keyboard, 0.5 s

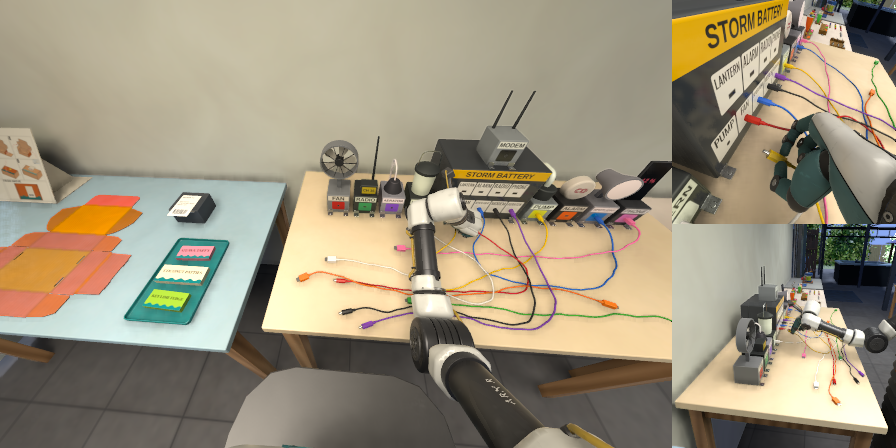R 379 536 487, 4 90 44, 100 0 -10, 2, tips 20 34 107, 21 57 109, 6 45 62, -10 43 56, -22 42 51. Base. Camera 582, 0 74 68, 100 1 0

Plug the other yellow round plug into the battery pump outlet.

> d3 f10 w37 k6 e2 j1 x1 thumb 1 6 -4 index 2 -5 -5
